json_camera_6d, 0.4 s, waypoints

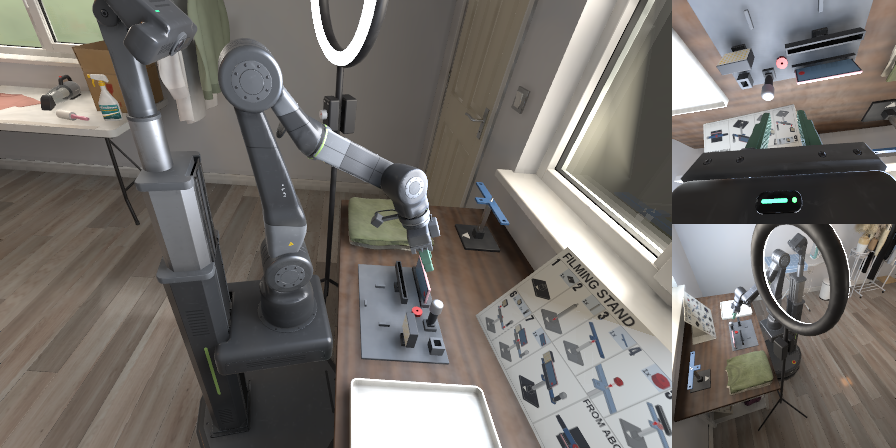R 227 90 804, 36 79 50, 14 -57 81, 37. Base. Camera 743, 6 -81 -59
{"arm": {"position": [0.227, 0.090, 0.804], "rotation": [-0.922, 0.222, 0.316, 0.140, -0.573, 0.808], "gripper": 0.037}, "base": [0.000, 0.000, 0.000]}

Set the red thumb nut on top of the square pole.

{"arm": {"position": [0.222, 0.168, 0.862], "rotation": [-0.922, 0.222, 0.316, 0.139, -0.573, 0.808], "gripper": 0.037}, "base": [0.000, 0.000, 0.000]}
